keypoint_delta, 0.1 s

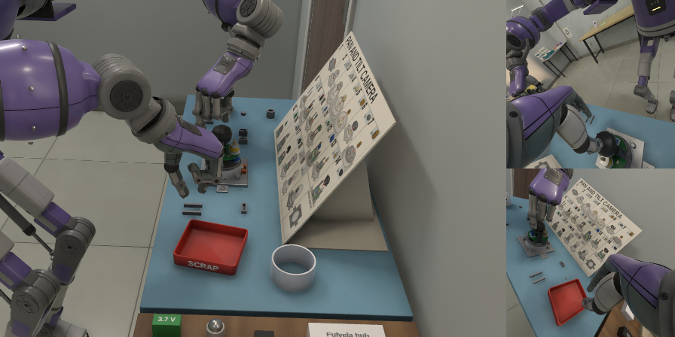R -67 481 667, 0 100 0, 91 0 42, 5, tips 15 32 124, 16 61 125, 7 44 74, -10 40 66. L -49 498 918, 0 100 0, 65 0 76, 30, tips 15 -16 124, 15 -78 125, 6 -43 74, -10 -40 65. Base. Camera 633, 3 55 83, 100 -6 0

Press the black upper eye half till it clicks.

R500500500504500502496500499t500500500i500500500m500500499r500500500 L494503493502500502497500495t500499500i500500500m500500501r500500500
